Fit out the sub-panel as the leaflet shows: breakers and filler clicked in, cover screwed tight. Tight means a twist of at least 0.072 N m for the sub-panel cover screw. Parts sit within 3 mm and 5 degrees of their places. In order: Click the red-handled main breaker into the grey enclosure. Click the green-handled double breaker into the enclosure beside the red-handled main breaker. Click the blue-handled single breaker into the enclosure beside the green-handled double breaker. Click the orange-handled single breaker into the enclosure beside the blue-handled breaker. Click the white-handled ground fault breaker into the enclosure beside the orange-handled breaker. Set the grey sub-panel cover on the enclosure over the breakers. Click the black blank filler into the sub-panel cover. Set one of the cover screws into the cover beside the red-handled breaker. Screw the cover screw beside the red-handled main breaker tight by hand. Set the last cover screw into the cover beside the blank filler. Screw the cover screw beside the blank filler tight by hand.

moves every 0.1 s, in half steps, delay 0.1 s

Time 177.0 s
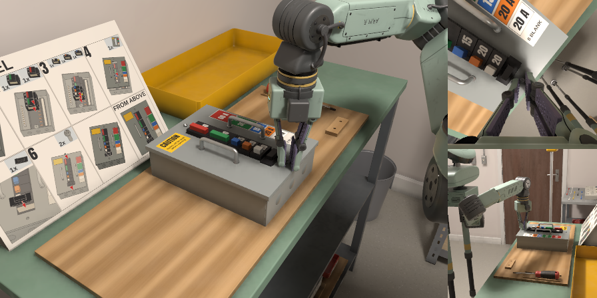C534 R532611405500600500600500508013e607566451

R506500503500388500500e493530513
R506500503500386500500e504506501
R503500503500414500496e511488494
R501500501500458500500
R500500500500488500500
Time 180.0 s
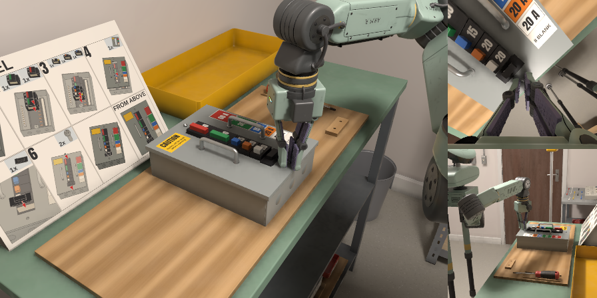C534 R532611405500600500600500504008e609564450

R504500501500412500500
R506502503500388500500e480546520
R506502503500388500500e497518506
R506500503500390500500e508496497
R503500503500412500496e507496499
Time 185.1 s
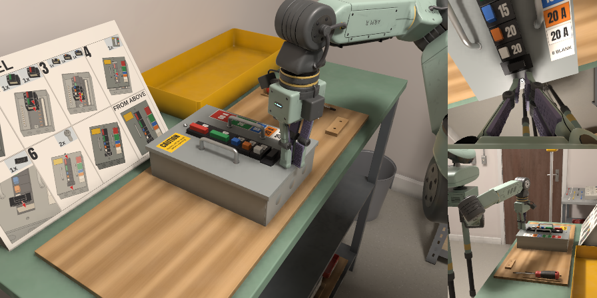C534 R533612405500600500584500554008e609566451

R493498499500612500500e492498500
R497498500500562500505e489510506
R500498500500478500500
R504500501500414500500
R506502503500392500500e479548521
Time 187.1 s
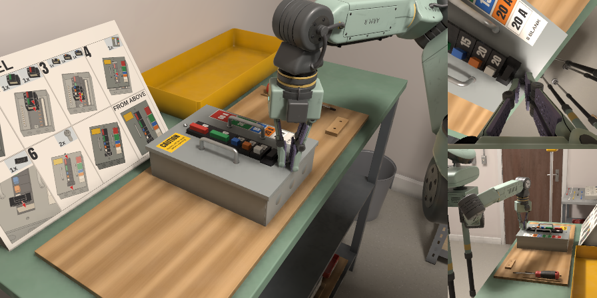C534 R532611405500600500600500500011e609564450

R504502501500392500500e478548523
R504502501500390500500e493524510
R506500503501388501500e499514504
R504500504500414500496e501506501
R503500503500454500500
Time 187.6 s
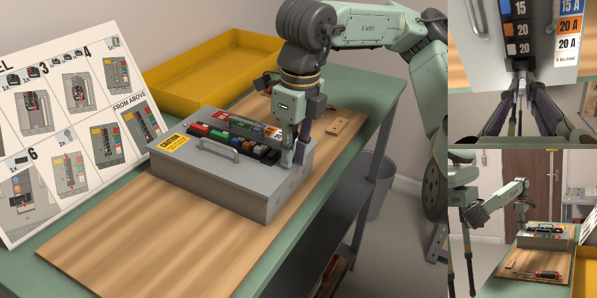C534 R533611405500600500557500582013e605574455

R500500500
hold
R500500500500526500500
R497500497500568500500
R497500497501598499500
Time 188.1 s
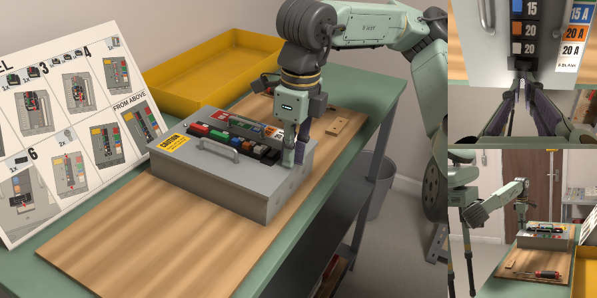C534 R533612405500600500559501581008e606573454

R494500497500610500500e514454477
R494500497500612500500e499486493
R494500500500612500500e496496499
R497500500500562500504e487518510
R500500500500476500500
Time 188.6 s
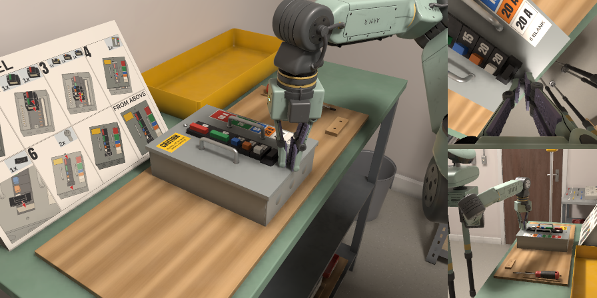C534 R532612405500600500600500498009e609564450

R504500501500412500500
R506500503500390500500e483540517
R506500503500388500500e501512504
R506500503500390500500e508498497
R503500503500414500500e504500499
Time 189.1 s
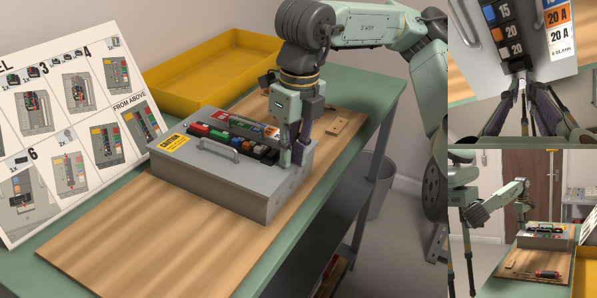C534 R533611405500600500571500570013e605573455

R501500501500456500500
hold
R500500500
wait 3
R500500500500500500496
hold
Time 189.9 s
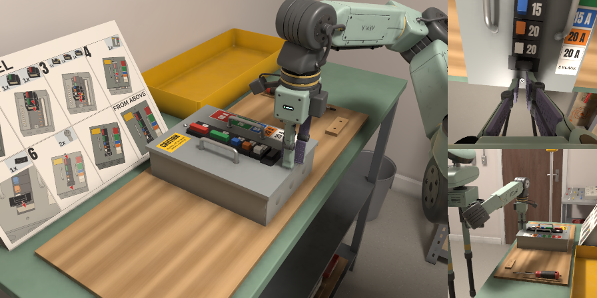C534 R533611405500600500548500588013e605574455

hold
hold
R500500500500518500500
R499500499500550500500
R497500497500574500500
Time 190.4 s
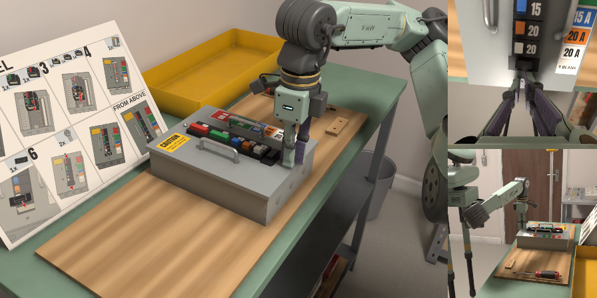C534 R533611405500600500552500585008e606573454

R497500497500580500500e521450476
R496500499500584500500e507474487
R496500499500582500500e497494497
R497500500500536500504e485524513
R501500501500458500500e471556527
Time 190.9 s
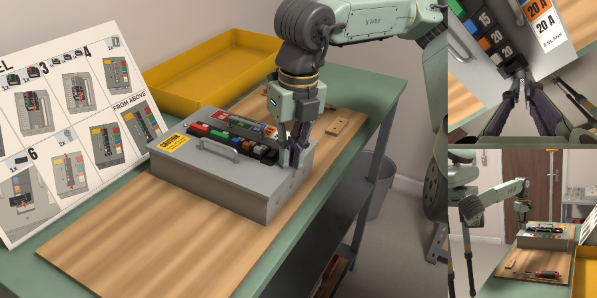C534 R532612405500600500595500531008e609565450

R506500503500400500500e472562529
R506500506500380500500e485534513
R503500503501404501500e503502500
R501500501500452500500
hold
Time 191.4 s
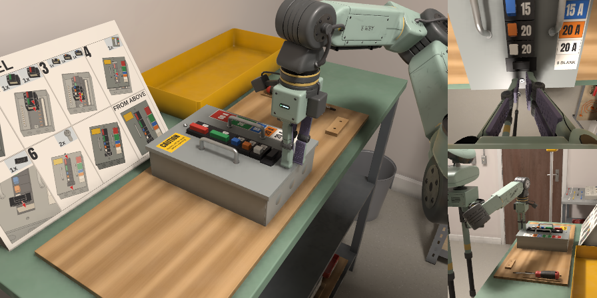C534 R533611405500600500554500584013e605574455

R500500500500498500500
hold
hold
R500500500500502500503
R500502500
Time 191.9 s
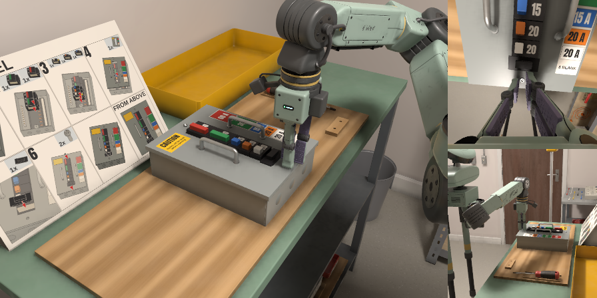C534 R533611405500600500548500588013e605574455

R500502500500500500497
hold
hold
hold
hold
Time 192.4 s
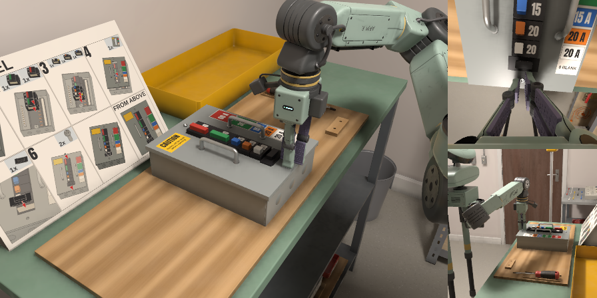C534 R533612405500600500549500587009e605574455

hold
R500500500500500500491
hold
hold
hold
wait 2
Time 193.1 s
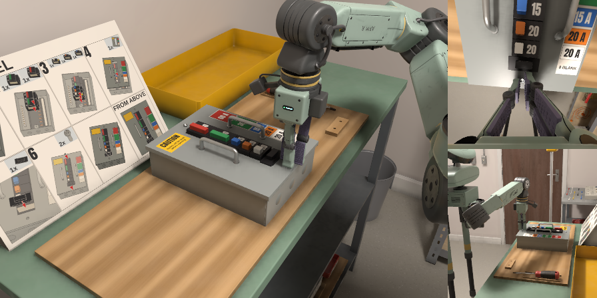C534 R533612405500600500549500587008e605574455

hold
hold
R500500500500518500500
R499500499500552500500
R497500497500570500500
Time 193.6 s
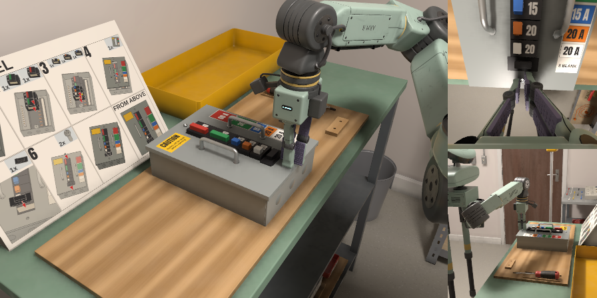C534 R533612405500600500557500583007e606573454

R497500497500568500500
R499500499500560500500e510472484
R497500500500554500500e499492496
R497500500500552500500e499492496
R497500500500548500500e494500500
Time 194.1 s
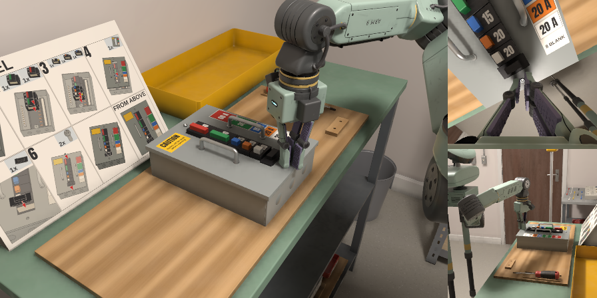C534 R532612405500600500592500538007e609565450

R497500500500546500500e492506503
R497500500500542500500
R497500500500536500500e501492496
R497500500500530500500e493506504
R497500500500520500500e490516510
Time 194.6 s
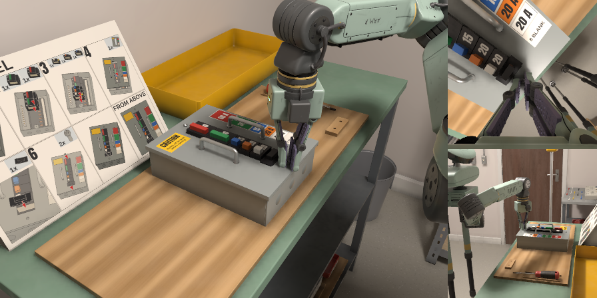C534 R532612405500600500600500502007e609564450

hold
hold
hold
R500498500500500500510
R500496500500500500505
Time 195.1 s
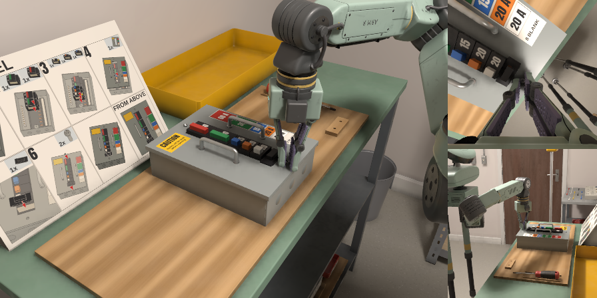C534 R532612405500600500600500495008e608566451

hold
hold
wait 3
R500484500500500500540
R499464501500500500540
R494434503500500500540
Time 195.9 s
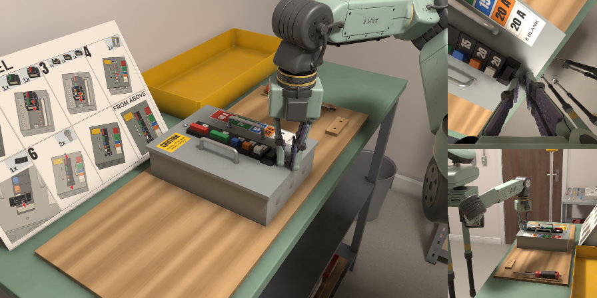C534 R532610405500600500600500495013e608565451

R487412507500500500540e484470487
R479408516500500500536
R472418523
R476448519
R483476514
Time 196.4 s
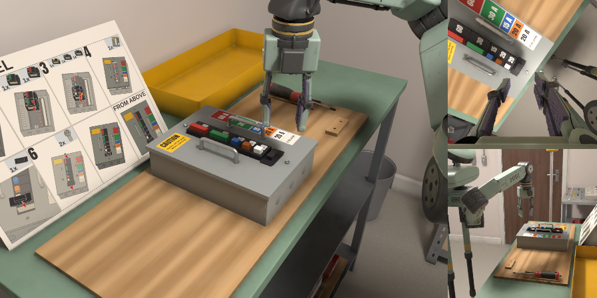C534 R528590408500600500600500495051e604557447

R492492509
R497498503
hold
hold
hold
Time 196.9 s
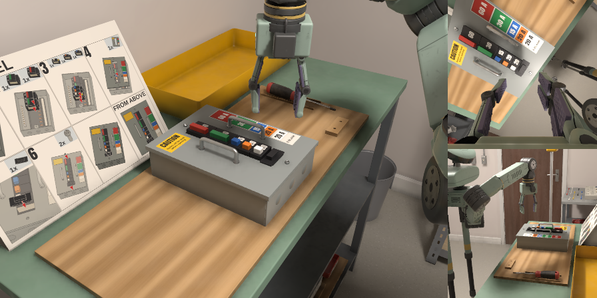C534 R525586410500600500600500495060e602556447

hold
hold
hold
hold
hold
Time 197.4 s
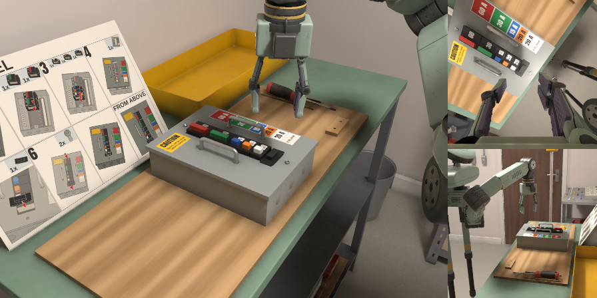C534 R525586410500600500600500495060e602556447

done
